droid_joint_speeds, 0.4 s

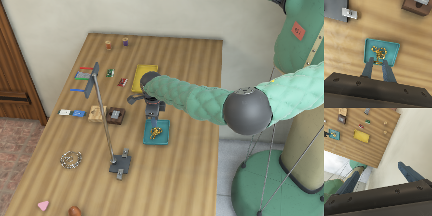R joints 119 -7 70 109 55 100 69, 408 -684 1508, 0 0 -100, 0 -100 0, 110. L joints 98 6 -119 96 -84 61 -128, 683 -172 951, -1 0 -100, -57 -82 1, 26. Torso joints 791. Camera 1059 727 2062, -28 -62 -73, -89 45 -3

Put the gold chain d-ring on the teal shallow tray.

[0.00, 0.00, 0.00, 0.00, 0.00, 0.00, 0.00, 0.00, -0.08, -0.08, -0.09, -0.07, -0.05, -0.10, 0.03, 0.78, -0.002]
